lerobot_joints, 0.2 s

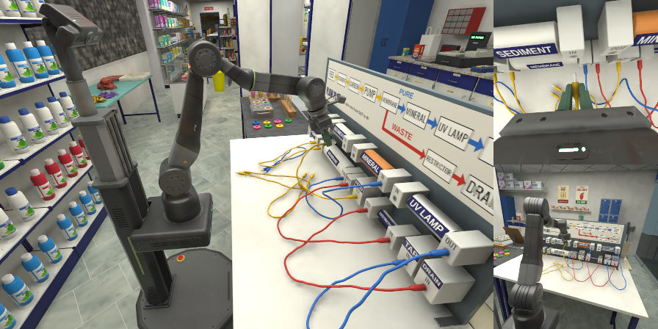R joints -11 29 72 -5 57 13, 657 33 227, 37 -1 -93, 0 -100 1, 12. Torso joints 387. Base. Camera 305 -789 635, 4 86 -51, 100 -7 -5
{"j1.pos": -11.1, "j2.pos": 28.8, "j3.pos": 72.4, "j4.pos": -5.4, "j5.pos": 57.2, "j6.pos": 13.3, "grip.pos": 11, "t1.pos": 387.2, "forward.pos": 0.0, "left.pos": 0.0, "turn_left.pos": 0.0}

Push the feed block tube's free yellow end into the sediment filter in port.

{"j1.pos": -10.8, "j2.pos": 31.5, "j3.pos": 70.0, "j4.pos": -5.2, "j5.pos": 56.4, "j6.pos": 12.9, "grip.pos": 0, "t1.pos": 387.2, "forward.pos": -0.1, "left.pos": 0.0, "turn_left.pos": 0.0}
